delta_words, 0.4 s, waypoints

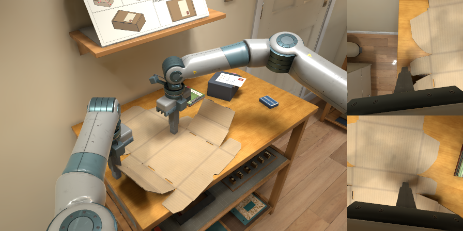R -19 653 736, -4 100 4, 68 0 74, 0. L -202 656 534, -5 100 3, 67 1 74, 0. Base. Camera 668, -2 62 78, 100 3 0

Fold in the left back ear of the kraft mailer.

R down 5 near 1 tipaway 0 open 1 L right 13 up 2 away 10 tipaway 1 tipright 1 B500500500
